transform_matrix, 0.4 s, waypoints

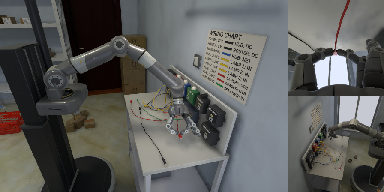R 742 -153 63, 3 -50 -86, 100 -1 4, 9, tips 0 -19 159, 30 98 175, 0 13 161, -30 102 174. Camera 507 -860 671, 4 89 -45, 100 -4 -1
matrix: 0.032 0.999 0.030 0.742 0.865 -0.013 -0.502 -0.153 -0.501 0.042 -0.865 0.063; gripper: 0.009; thumb: 0.000 -0.019 0.159; index: 0.030 0.098 0.175; middle: 0.000 0.013 0.161; ring: -0.030 0.102 0.174

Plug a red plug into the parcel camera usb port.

matrix: -0.102 0.985 0.137 0.746 0.857 0.157 -0.492 -0.145 -0.506 0.068 -0.860 0.074; gripper: 0.000; thumb: 0.000 -0.010 0.153; index: 0.030 0.098 0.176; middle: 0.000 0.002 0.155; ring: -0.030 0.102 0.173
